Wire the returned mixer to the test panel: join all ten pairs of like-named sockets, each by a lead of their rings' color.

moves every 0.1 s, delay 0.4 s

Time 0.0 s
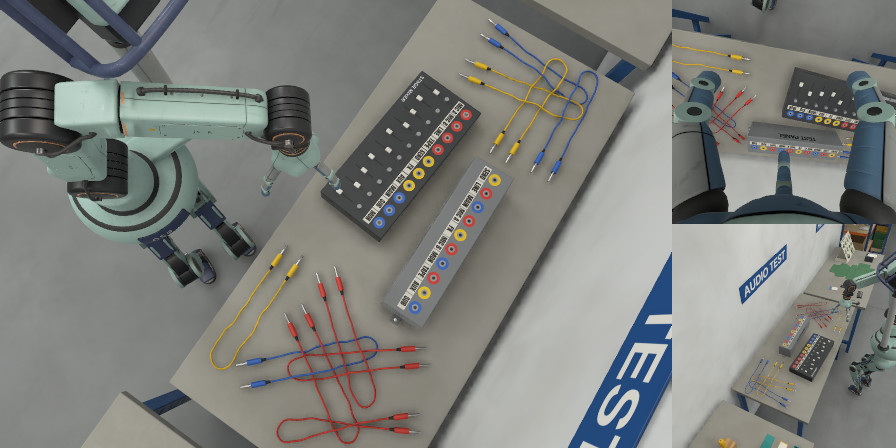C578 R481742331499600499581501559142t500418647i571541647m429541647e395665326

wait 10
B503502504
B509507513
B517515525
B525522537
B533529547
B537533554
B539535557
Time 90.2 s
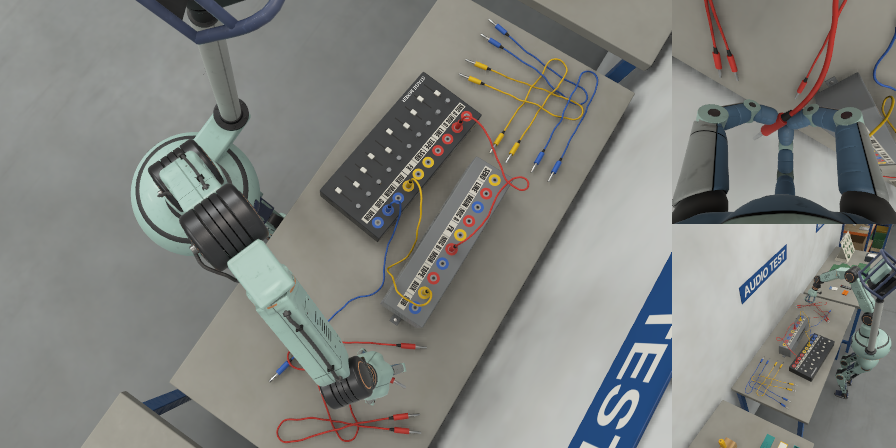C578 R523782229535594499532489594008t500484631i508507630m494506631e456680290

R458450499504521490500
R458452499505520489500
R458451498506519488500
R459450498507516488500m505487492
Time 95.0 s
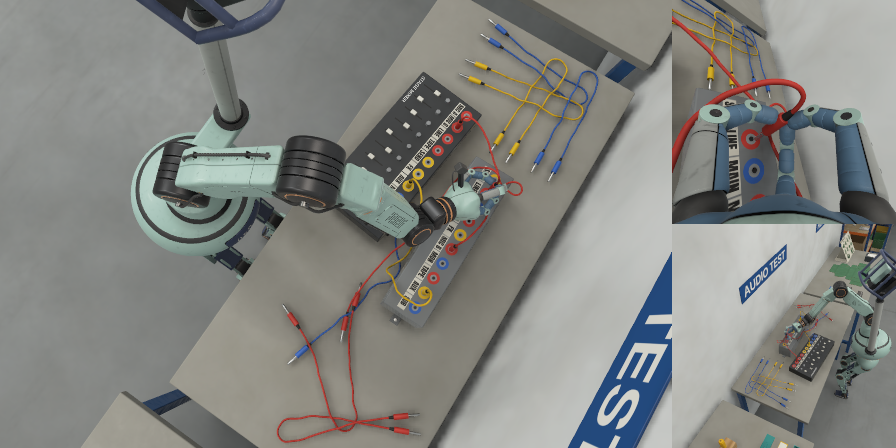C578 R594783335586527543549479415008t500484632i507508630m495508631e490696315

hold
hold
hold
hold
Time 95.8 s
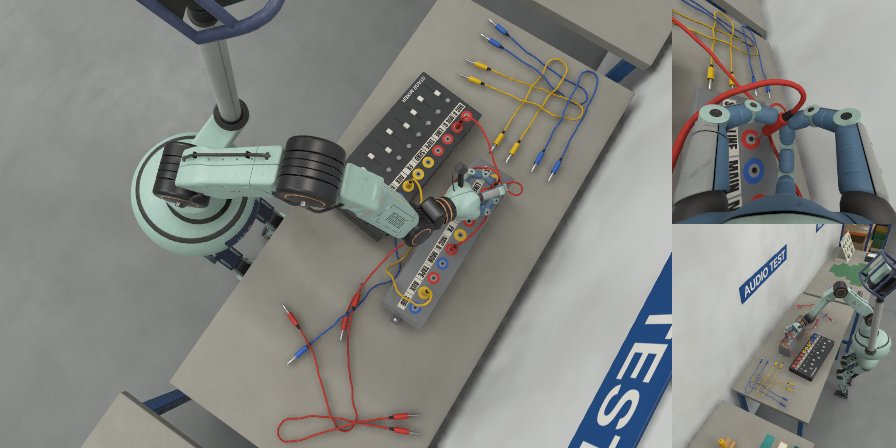C578 R594783335586527543549479415008t500484632i507508630m495508631e490696315

R501502500502500500500
R501504499504500499500
R500506499505500499500
R500505499504500499500
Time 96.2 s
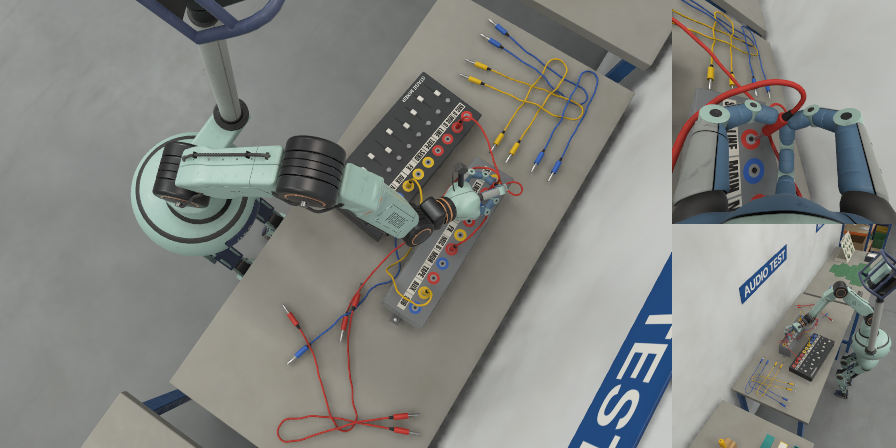C578 R594783335586527543549479415008t500484632i507508630m495508631e490696315

R500505500
R500506500
R500506500
R500505500
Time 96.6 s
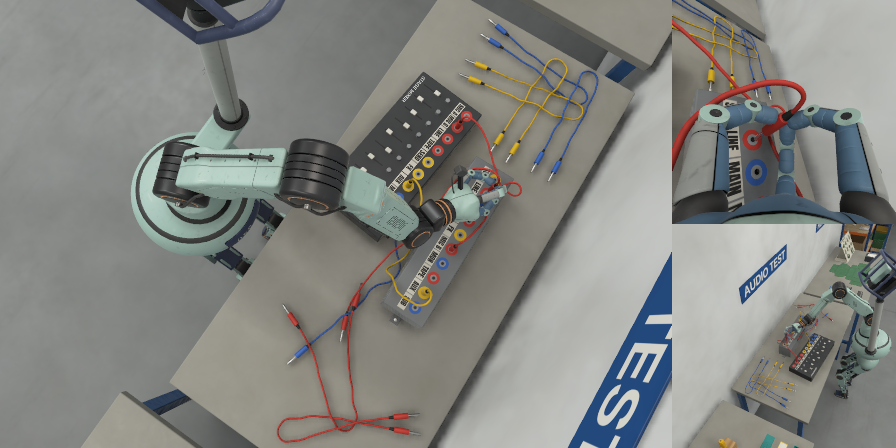C578 R595784335586524545549483415008t500484632i507508630m495508631e491698314

R500505500
R500504500
hold
Rt500514492i489490490m510490489
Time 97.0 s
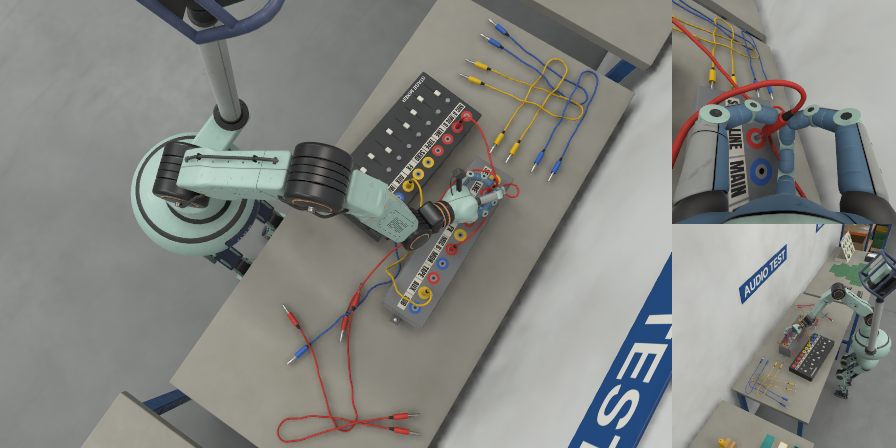C578 R595787335586523545549484414008t500484632i507508630m495508631e493700313

Rt500515491i488489489m512489487
Rt500518489i485487486m515487484
R500502501496500507500t500522484i480484479m520484477
R500502501492500516500i480484478m520484476
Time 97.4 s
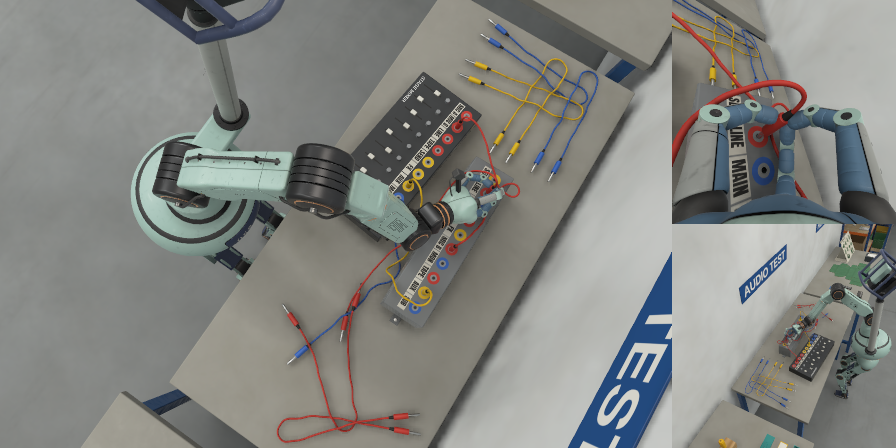C578 R595788335586523545549484414008t500485632i507508630m495508631e493701313

R500504501490500521500i480484479m519484477
R499506501490500521500
R499511500490500519500t500522483i478483477m520483475
R500513500492500515500
R500518501495501510500
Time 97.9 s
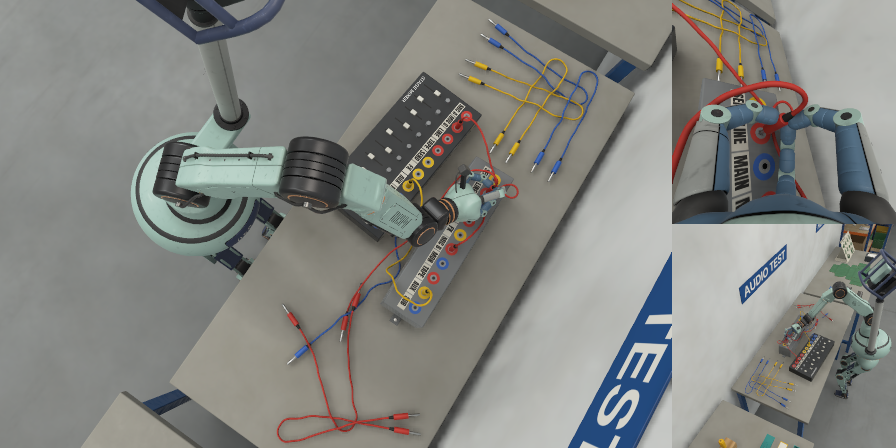C578 R595789335581539543552485416008t500485632i507509630m496508631e491697315

R501523501
R502520502
hold
hold
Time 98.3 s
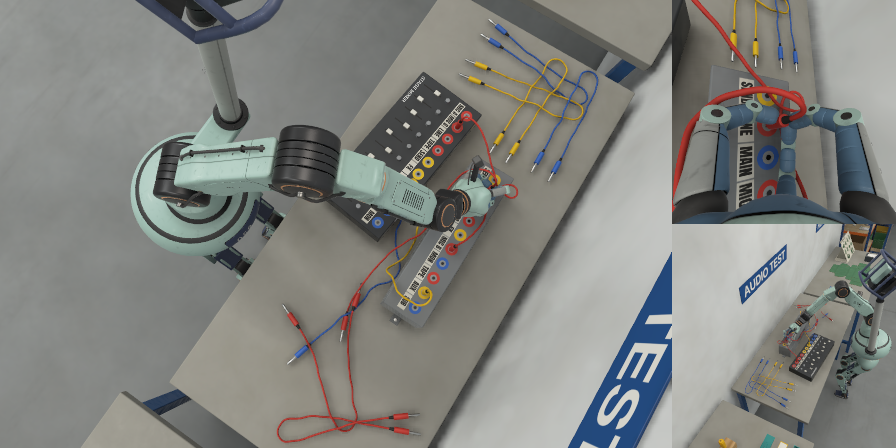C578 R594792335570562537555487417008t500485633i508509630m496508631e488693318

R499507500t500521484i479484479m519485478
R498502499t500512491i488490489m509491489
R498502499t500499498i503499499m494500499
R497500499t500492500i511503502m485505502
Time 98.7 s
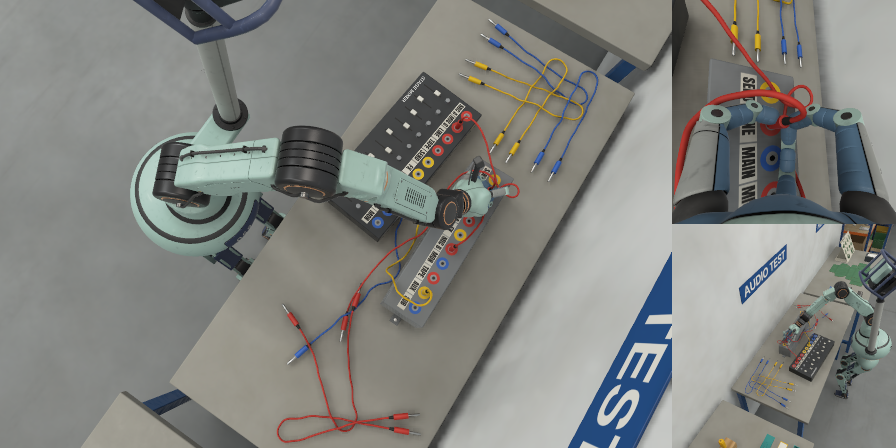C578 R594794335569563535554487417008t500485632i508509630m496508630e490694319

R493493498t500492500i513504503m484505502
R490483496t500492501i512503503m484503503
R488477494i505501501
R487476494i501499500m498499500
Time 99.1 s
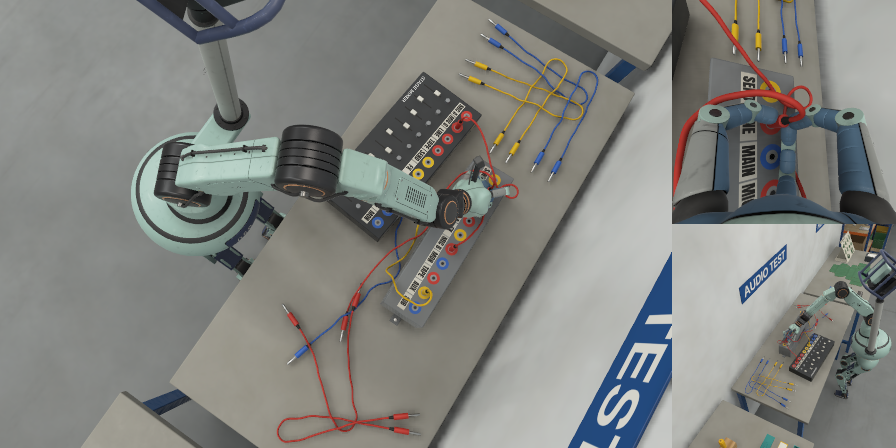C578 R594794335568564535555488417011t500483632i509510630m494509630e489694318

R488478494i499499500m502499500
R490483496t500501500
R495491498t500502500
R499498499t500502500m501500500
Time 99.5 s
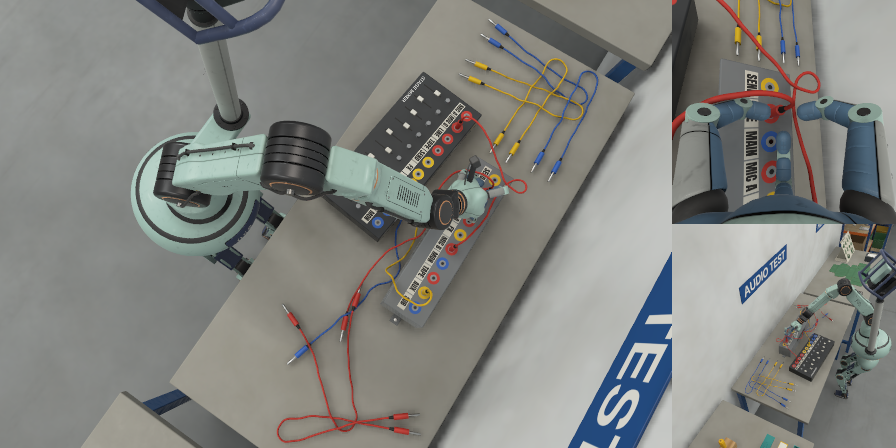C578 R590787332568564535554487417035t500475633i521512633m477512633e484689318

hold
Rt500501500
hold
hold
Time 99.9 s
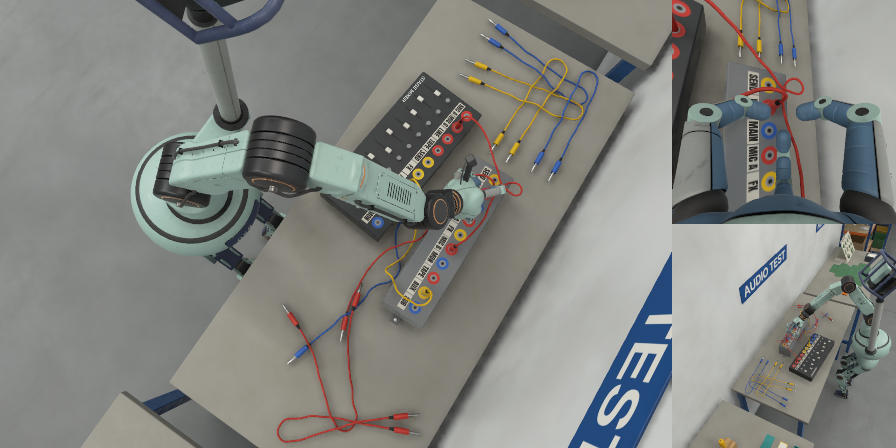C578 R586781331568564535555487417032t500476633i520511633m479511633e478684318

R499485499500500501500
R495469497501501502500
R481463488503504504500
R468466477504508508500
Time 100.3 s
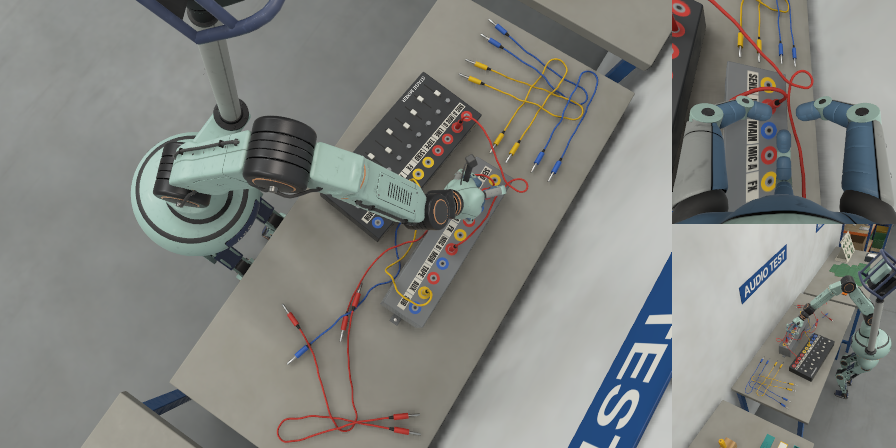C578 R586781331568564535555487417031t500477633i520511633m480512633e478684318

R457478470505510511500
R451493468505512512500
R448503467505514514500
R447509468505515515500
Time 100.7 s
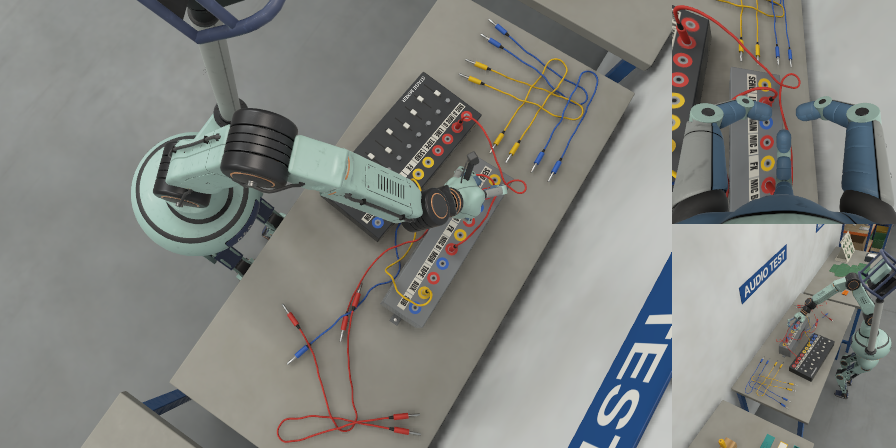C578 R581768327567566534551492415031t500477633i520511633m480512633e471678318

R449514469505515515500
R449517469505516515500
R448520469505517516500
R448522469505517516500
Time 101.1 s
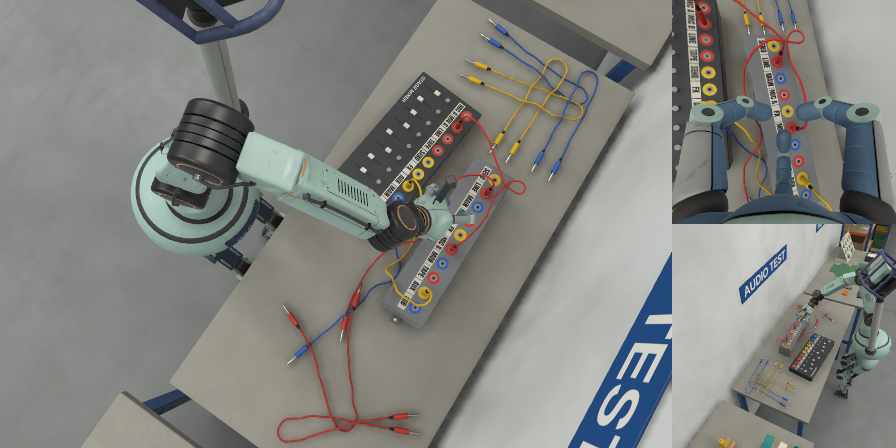C578 R560765312559576527534507406031t500477633i520511633m480512633e455670317

R449523469505518517500
R450524470505519517500
R451524471504519517500
R451524471504519517500
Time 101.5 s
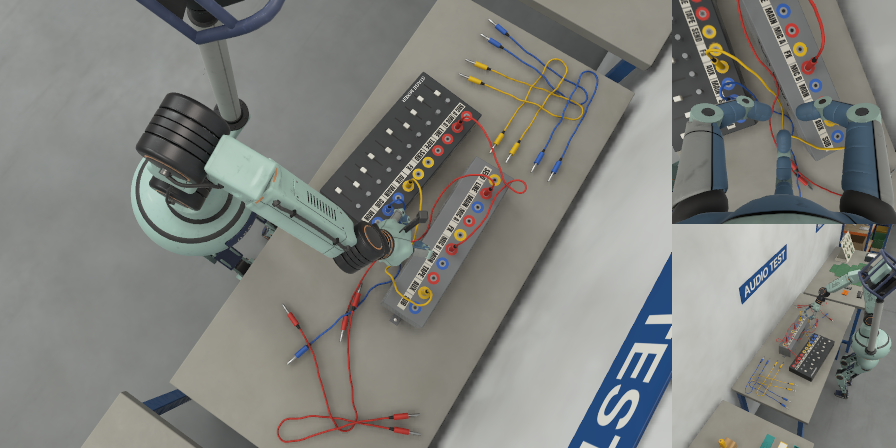C578 R537773299548586520508518402031t500477633i520511633m480512633e446667318

R450525470504521517500
R450525470503521517500
R450525471503521518500
R450526472503521518500
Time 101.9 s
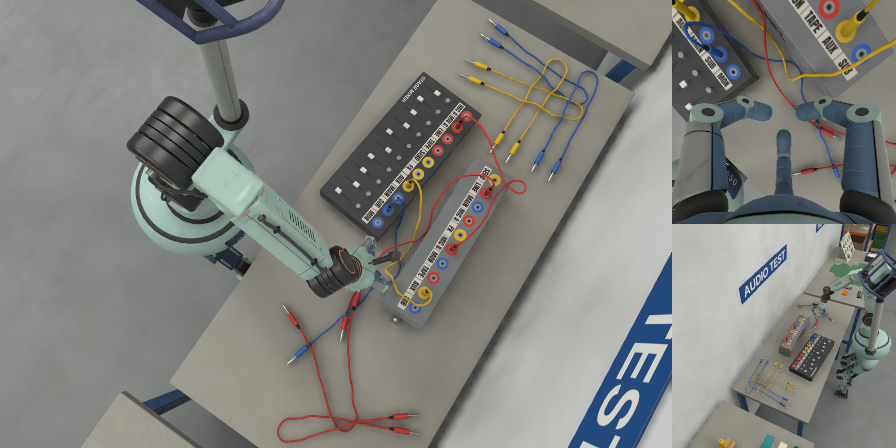C578 R515783285531594515475523406031t500477633i520511633m480512633e444666316

R449527472503521517500
R451528474503521517500
R456530478502518515500
R464530482501514512500
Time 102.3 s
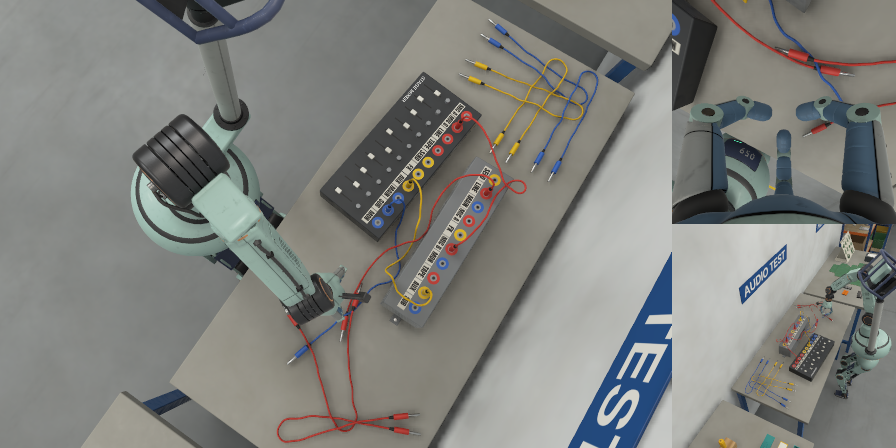C578 R493793272511598513442518420031t500477633i520511633m480512633e446668310

R476528489501509509500
R488522496500505505500
R495513499
hold
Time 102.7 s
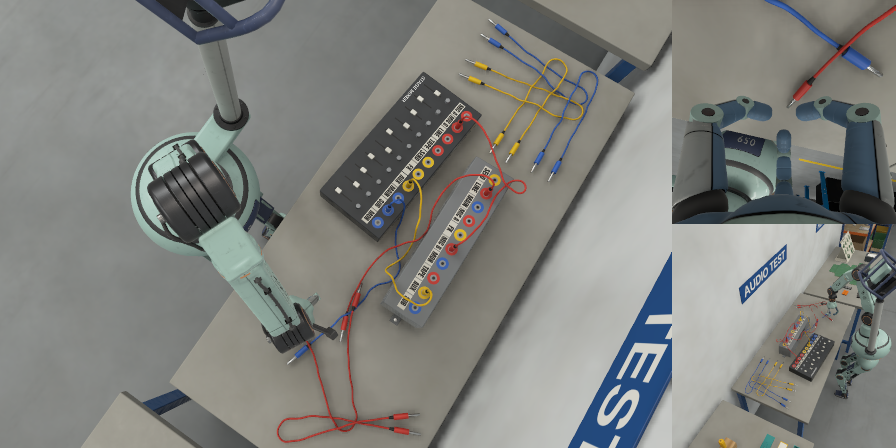C578 R473805261494598516420505440031t500477633i520511633m480512633e449673298

R500501500500500500500
hold
R501501499
R502507497500498503500
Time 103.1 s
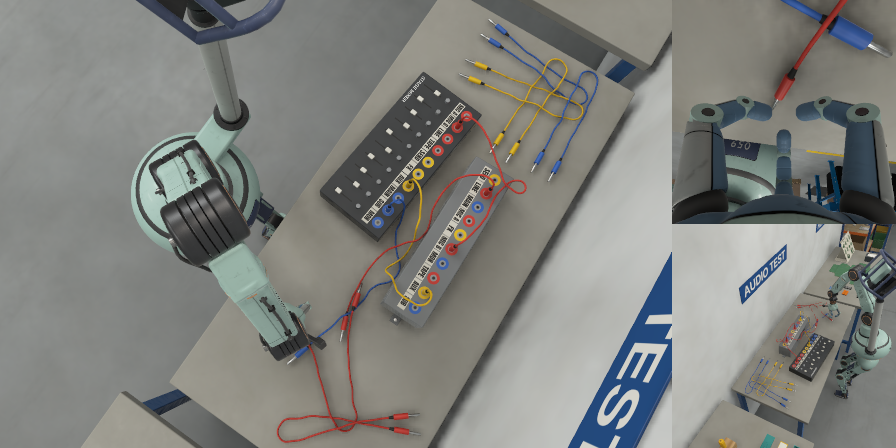C578 R468813259489598517416500446031t500477633i520511633m480512633e453678290

R504514494500495506500
R504520494500495506500
R502522496500497504500
R501519498
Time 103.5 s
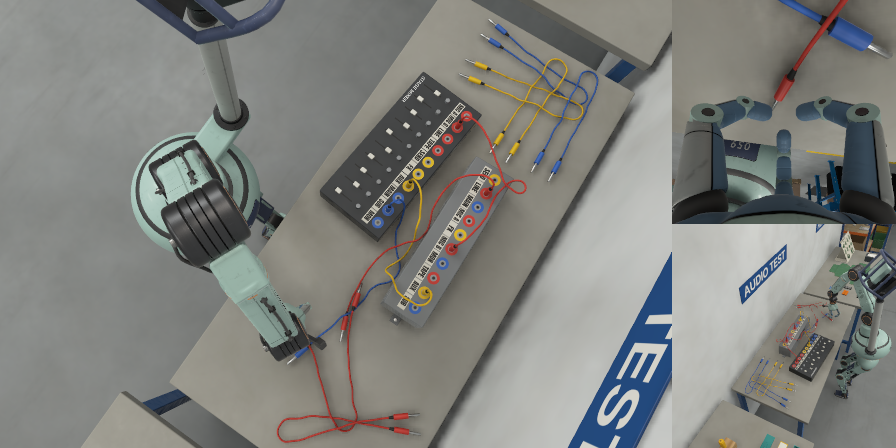C578 R468813259488598517416499446031t500477633i520511633m480512633e453679290

R501513499
R500507500499500500500
hold
hold
